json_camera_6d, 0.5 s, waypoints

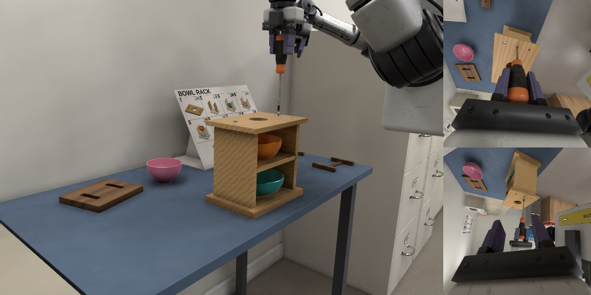R 227 -323 1167, -31 86 -41, 95 27 -17, 50. L 160 -262 951, -1 97 24, 78 16 -60, 29. Base. Camera 368, 1 -97 -24
{"right": {"position": [0.227, -0.323, 1.167], "rotation": [0.034, 0.440, 0.897, 0.949, 0.269, -0.167], "gripper": 0.050}, "left": {"position": [0.160, -0.262, 0.951], "rotation": [0.620, -0.176, 0.765, 0.785, 0.157, -0.600], "gripper": 0.029}, "base": [0.000, 0.000, 0.000]}

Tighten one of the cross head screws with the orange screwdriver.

{"right": {"position": [0.227, -0.323, 1.167], "rotation": [0.032, 0.440, 0.897, 0.948, 0.270, -0.166], "gripper": 0.050}, "left": {"position": [0.159, -0.251, 0.954], "rotation": [0.872, -0.103, 0.478, 0.489, 0.212, -0.846], "gripper": 0.000}, "base": [0.000, 0.000, 0.000]}
